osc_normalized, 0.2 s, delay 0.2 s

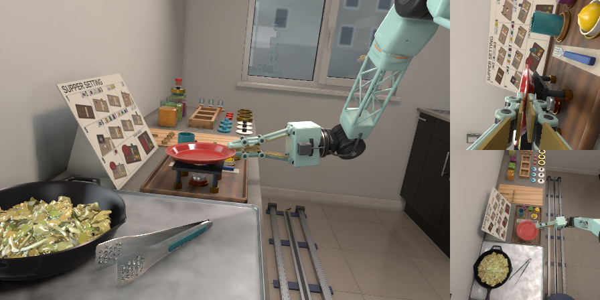R 438 -828 111, 97 19 -12, -12 -2 -99, 5. Base. Camera 432 129 385, 4 -96 -28, -99 -6 9

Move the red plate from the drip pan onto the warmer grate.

[0.000, 0.004, -0.021, 0.000, 0.000, 0.000, 1.00, 0.000, 0.000, 0.000]
